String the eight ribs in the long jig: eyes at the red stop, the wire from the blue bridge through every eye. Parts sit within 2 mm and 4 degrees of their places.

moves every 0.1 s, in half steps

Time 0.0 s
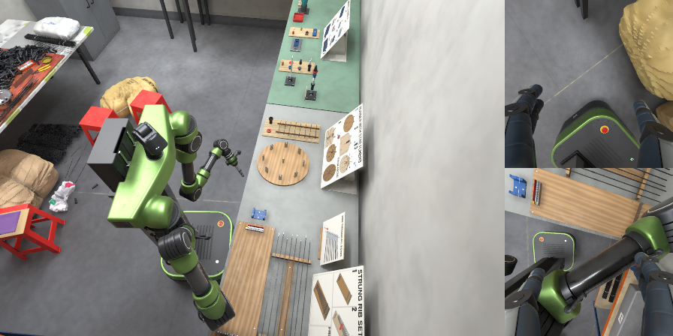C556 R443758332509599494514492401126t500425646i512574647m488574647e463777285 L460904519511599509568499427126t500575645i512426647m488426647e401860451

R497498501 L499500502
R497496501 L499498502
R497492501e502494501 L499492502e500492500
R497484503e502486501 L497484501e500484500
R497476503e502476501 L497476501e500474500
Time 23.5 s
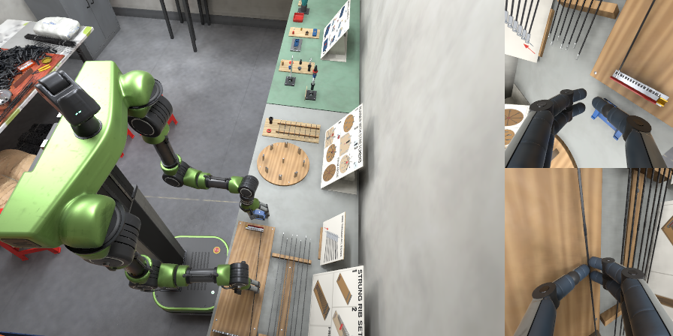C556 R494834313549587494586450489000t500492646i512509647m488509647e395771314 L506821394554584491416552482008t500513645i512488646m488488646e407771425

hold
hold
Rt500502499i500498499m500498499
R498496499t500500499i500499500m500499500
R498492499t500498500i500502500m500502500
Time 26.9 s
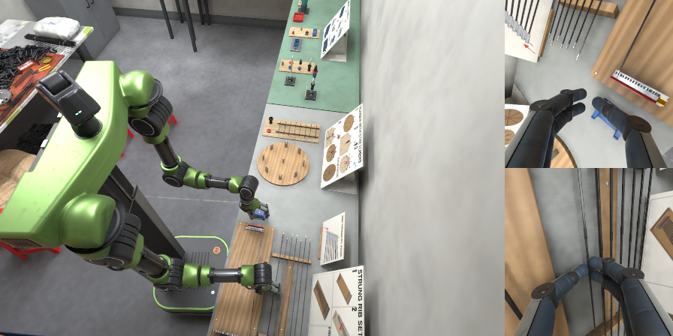C556 R515837312549587490585450482001t500491646i512509647m488509647e417771315 L506821394554584491416552482008t500513645i512488646m488488646e407771425

Rt500505497i500497498m500497498
hold
Rt500506497i500496498m500495498
Rt500505499i500495499
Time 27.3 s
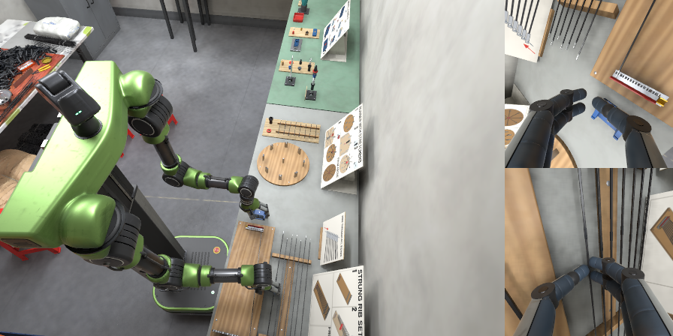C556 R515838312549587490585450482000t500492645i512508646m488508647e417771315 L506821394554584491416552482008t500513645i512488646m488488646e407771425

hold
hold
hold
hold
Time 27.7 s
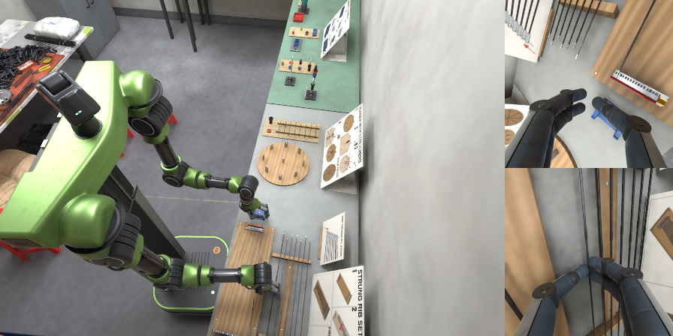C556 R515837312549587490585450482000t500492646i512508647m488508647e417771315 L506821394554584491416552482008t500513645i512488646m488488646e407771425

R497480501
R493464502
R476446503
R450444505500498500500
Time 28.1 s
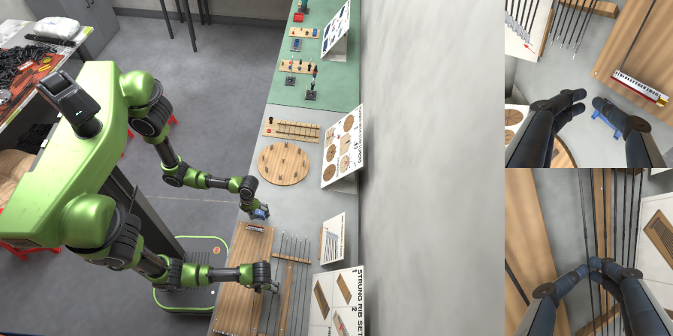C556 R514832313549587490585450482000t500492646i512508647m488508647e416771315 L506821394554584491416552482008t500513645i512488646m488488646e407771425

R413458508500494500500
R388476510498492499500
R379492510498492499500
R393500508500494500500
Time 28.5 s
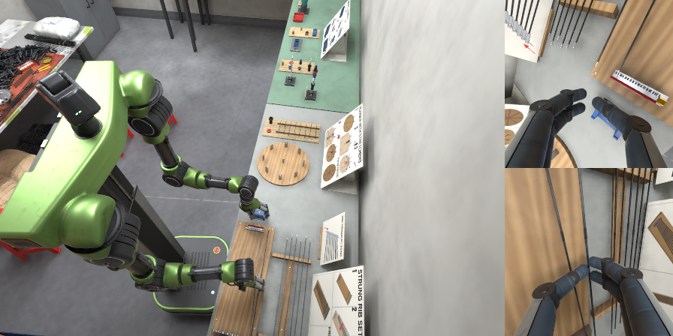C556 R497828314549587491586450486000t500492646i512508647m488508647e400771314 L506821394554584491416552482008t500513645i512488646m488488646e407771425

R423508505500496500500
R453516504
R478514503500498500500
hold
